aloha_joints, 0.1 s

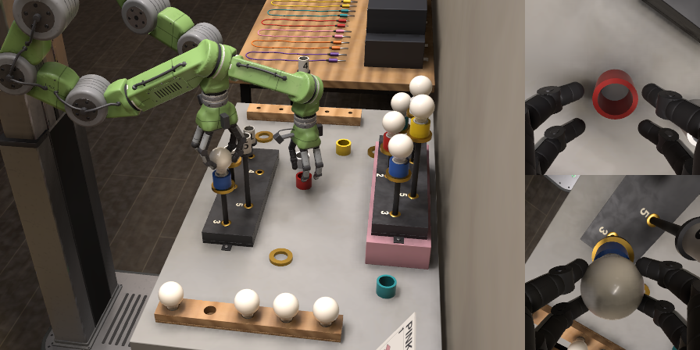R joints -7 -34 83 67 114 155 80, 428 -159 234, 0 0 -100, 76 65 0, 39, tips 18 -28 146, 18 28 146, -18 27 146, -18 -28 146. L joints -12 27 24 30 30 -98 -18, 598 83 52, 0 0 -100, -50 87 0, 49, tips 19 33 146, 18 -32 146, -18 -33 146, -18 33 146. Torso joints 805. Base. Camera 822 -1516 1121, -18 81 -56, 98 19 -4
[-0.218, 0.479, 0.424, 0.520, 0.521, -1.705, -0.310, 0.39, 0.019, 0.033, 0.146, 0.018, -0.032, 0.146, -0.018, -0.033, 0.146, -0.018, 0.033, 0.146, -0.114, -0.598, 1.440, 1.176, 1.989, 2.697, 1.404, 0.31, 0.018, -0.028, 0.146, 0.018, 0.028, 0.146, -0.018, 0.027, 0.146, -0.018, -0.028, 0.146, 0.805, 0.000, 0.000, 0.000]

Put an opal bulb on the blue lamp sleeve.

[-0.218, 0.479, 0.423, 0.520, 0.520, -1.704, -0.310, 0.39, 0.019, 0.033, 0.146, 0.018, -0.033, 0.146, -0.018, -0.033, 0.146, -0.018, 0.033, 0.146, -0.115, -0.596, 1.431, 1.182, 1.980, 2.708, 1.876, 0.20, 0.019, -0.019, 0.144, 0.019, 0.015, 0.142, -0.017, 0.015, 0.143, -0.017, -0.016, 0.143, 0.805, 0.000, 0.000, 0.000]
